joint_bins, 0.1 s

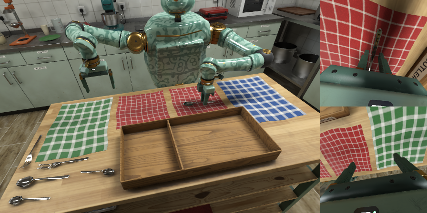R joints 43 110 -21 122 146 -110 59, 352 -449 182, 0 0 -100, 0 -100 0, 110. L joints 91 29 -89 124 115 -111 39, 386 77 17, -1 -1 -100, 100 -3 -1, 28. Torso joints 227. Base. Camera 1079 -279 606, -76 12 -63, 20 98 -6

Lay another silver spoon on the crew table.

128 128 128 128 128 128 128 255 133 128 129 129 133 127 129 66 128 128 128 128
